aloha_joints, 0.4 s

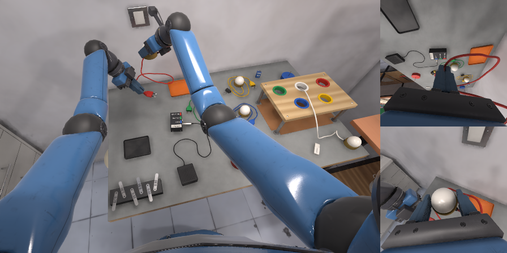R joints -15 58 62 21 -75 155, 803 61 1220, 55 51 -66, 68 -73 0, 61. L joints 1 58 43 29 -101 -101, 726 124 1080, -1 -48 -88, 96 -24 12, 4. Torso joints 744. Base. Head -8 55. Camera 103 -10 1659, 57 -8 -82, -14 -99 0
[0.023, 1.020, 0.754, 0.509, -1.766, -1.767, 0.04, -0.264, 1.005, 1.078, 0.373, -1.311, 2.707, 0.65, 0.744, 0.000, 0.000, 0.000, -0.139, 0.959]

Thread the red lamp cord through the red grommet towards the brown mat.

[0.024, 1.016, 0.749, 0.508, -1.757, -1.773, 0.00, -0.264, 0.995, 1.085, 0.374, -1.306, 2.705, 0.55, 0.789, 0.000, 0.000, 0.000, -0.139, 0.958]
